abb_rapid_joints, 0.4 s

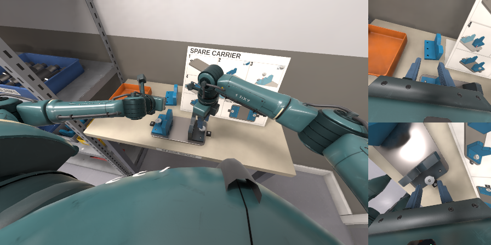R joints 73 3 -82 75 -108 93 -1, 462 53 81, -1 -1 -100, 95 -31 0, 39. L joints 50 64 -74 126 9 -68 -98, 500 267 117, 82 9 -56, 10 -99 -1, 43. Torso joints 445. Base. Head 18 51. Camera 102 23 516, 60 19 -78, 30 -95 0
T_ROB_R: MoveAbsJ [73.0,2.6,-81.8,75.3,-108.2,93.1,-0.8], vmax, fine, tool0;
T_ROB_R: g_MoveTo 38.7;
T_ROB_L: MoveAbsJ [49.6,64.2,-73.5,126.4,8.9,-67.8,-98.5], vmax, fine, tool0;
T_ROB_L: g_MoveTo 43.4;
Set_torso [444.7];
Set_base [0.0,0.0,0.0];
Set_head [17.6,51.2];

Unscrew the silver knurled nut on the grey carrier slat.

T_ROB_R: MoveAbsJ [69.8,2.0,-84.3,72.6,-110.6,88.9,-2.0], vmax, fine, tool0;
Set_base [-0.2,-0.1,0.0];
